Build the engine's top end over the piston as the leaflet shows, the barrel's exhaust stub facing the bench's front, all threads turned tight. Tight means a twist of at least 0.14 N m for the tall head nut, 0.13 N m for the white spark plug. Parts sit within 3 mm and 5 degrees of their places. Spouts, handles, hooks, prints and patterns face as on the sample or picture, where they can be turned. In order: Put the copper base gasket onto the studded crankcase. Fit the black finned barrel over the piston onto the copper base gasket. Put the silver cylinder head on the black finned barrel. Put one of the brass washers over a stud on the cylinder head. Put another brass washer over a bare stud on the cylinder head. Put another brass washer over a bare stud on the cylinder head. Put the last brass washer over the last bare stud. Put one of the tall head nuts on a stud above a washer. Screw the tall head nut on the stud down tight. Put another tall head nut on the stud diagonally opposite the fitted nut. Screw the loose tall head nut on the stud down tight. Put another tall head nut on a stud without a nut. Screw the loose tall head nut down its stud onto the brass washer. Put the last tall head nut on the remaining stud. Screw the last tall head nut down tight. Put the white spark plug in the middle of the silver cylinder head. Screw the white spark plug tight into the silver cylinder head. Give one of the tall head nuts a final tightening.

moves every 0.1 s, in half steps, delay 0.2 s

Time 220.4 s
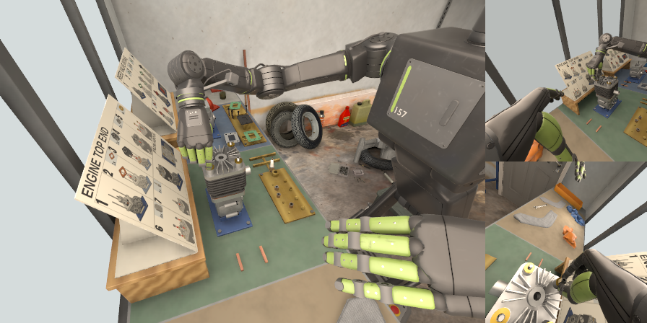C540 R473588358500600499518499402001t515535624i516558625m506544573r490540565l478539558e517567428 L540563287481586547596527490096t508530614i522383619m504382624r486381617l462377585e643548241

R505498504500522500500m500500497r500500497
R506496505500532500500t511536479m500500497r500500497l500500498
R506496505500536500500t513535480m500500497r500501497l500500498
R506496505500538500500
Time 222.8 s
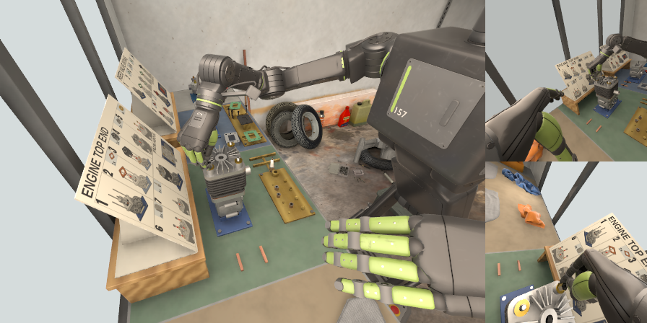C540 R473589356500600499451499413000t508554615i518547623m506547562r490543554l478543549e519572437 L540563287481586547596527490096t508530614i522383619m504382624r486381617l462377585e643548241

R504500505t502489504m500498502r500499503l501498503
Rt502490504i499504501m500497505r500499505l501498504
R502498504500500500500m500498505r500498504l501498504
Rm500499504r500499503l501499503
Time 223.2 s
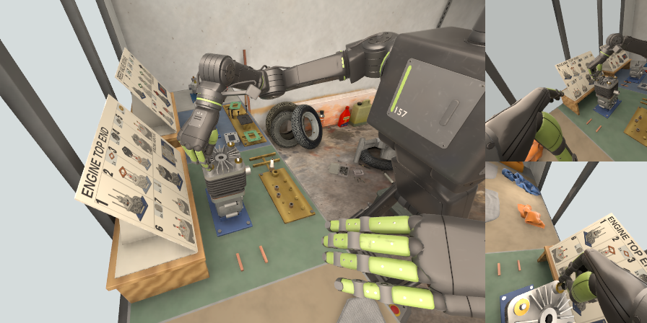C540 R473589356500600499451499413000t510551615i521550625m506546561r490544554l478543550e519572437 L540563287481586547596527490096t508530614i522383619m504382624r486381617l462377585e643548241

Rr500499502
Rm500500502
Ri501501501r500500501
Rt502490504i501502501m500500502r500500501l500499501
Rt502484505i500506502m500500504r500499503l500500502
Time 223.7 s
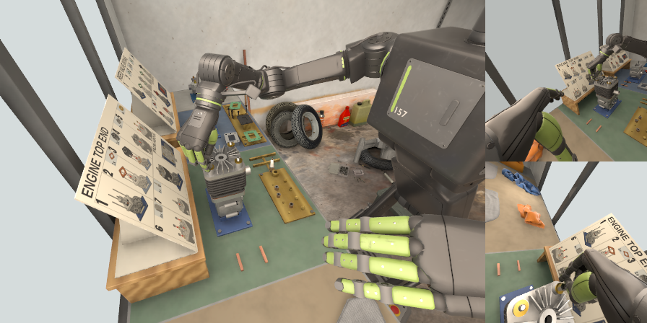C540 R472588355500600499451499413000t510550616i520552626m506544567r490541560l479541554e519571436 L540563287481586547596527490096t508530614i522383619m504382624r486381617l462377585e643548241

Rt502479505i499511502m500500505r500498504l500500503
Rt502479505i499514502m500500505l500500503
Rt503476507i498510501r500500502
Rt506475508r500500502
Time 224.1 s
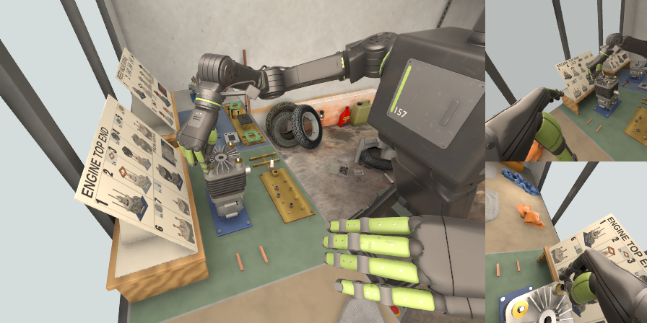C540 R472588355500600499451499413000t510548616i520557627m506544571r490540563l478540556e519571436 L540563287481586547596527491096t508530614i522383619m504382624r486381617l462377585e643548241

Rt508471509i499504499l500500501
Rt510470509i499503499r500500501
Rt511470509i498501498l501499501
Rt512470508l501499501
